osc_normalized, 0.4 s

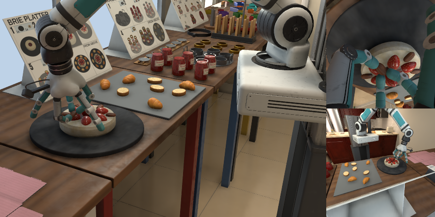R 601 154 935, -8 -24 -97, -18 -95 25, 22, tips 0 -19 132, 104 -34 136, 11 15 132, -11 15 132, -104 -34 137. Camera 211 1123 1413, 13 -91 -40, -99 -16 4

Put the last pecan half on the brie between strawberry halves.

[0.003, -0.001, -0.105, 0.000, 0.000, 0.000, 0.75, 0.000, 0.000, 0.000, 0.000, 0.000, 0.000, 0.000, 0.000, 0.000, 0.000, 0.000, 0.000, 0.000, 0.000, 0.000]
